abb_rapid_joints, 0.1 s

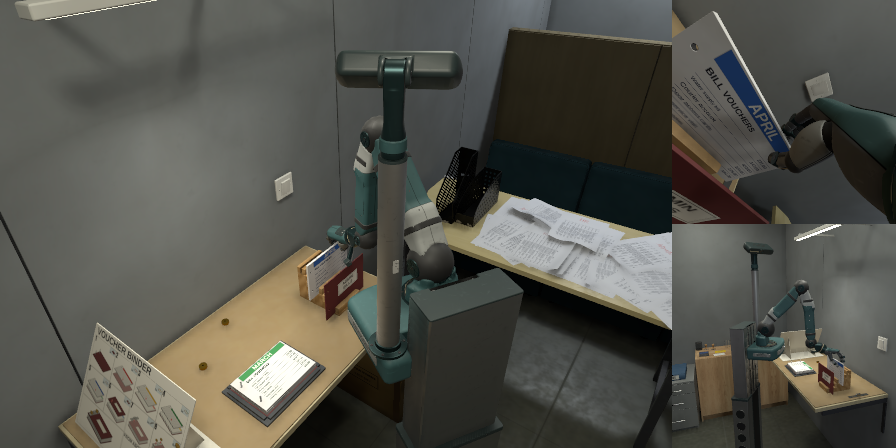R joints -9 35 140 -57 -27, 533 71 201, 48 -20 -85, 80 49 34, 19, tips 15 30 125, 21 64 126, 4 64 126. Torso joints 879. Base. Camera -771 536 1188, 79 -28 -54, -36 -93 -4
MoveAbsJ [-8.8,35.4,140.4,-57.2,-26.8], vmax, fine, tool0;
g_MoveTo 19.2;
Set_thumb [14.9,29.7,124.7];
Set_index [21.1,63.6,125.7];
Set_middle [4.3,64.3,125.6];
Set_torso [878.9];
Set_base [0.0,0.0,0.0];

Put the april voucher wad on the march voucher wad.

MoveAbsJ [-8.8,35.3,140.3,-57.1,-26.8], vmax, fine, tool0;
g_MoveTo 10.8;
Set_thumb [14.8,35.8,124.7];
Set_index [21.1,57.6,125.7];
Set_middle [4.3,58.3,125.6];
Set_base [0.1,0.0,0.0];
